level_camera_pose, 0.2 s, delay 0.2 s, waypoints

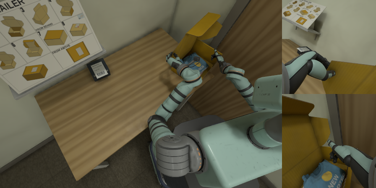R 451 741 593, -71 54 46, 55 0 84, 0, tips 54 81 67, 19 52 78, 4 53 81. L 198 640 545, 16 34 93, 98 0 -17, 0, tips 13 -32 104, 17 -44 105, 4 -45 106. Base. Camera 897, 3 91 42, 100 -3 0
R613685398429554546555500584000t500500500i500500500m500500500 L549660386516534593598500483000t500500500i500500500m500500500 B500500500

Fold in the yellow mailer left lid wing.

R613684400434557548559500581000t496502500i500499499m500499499 L544660388520534592598500479000t502493498i500504499m500506497 B501500500
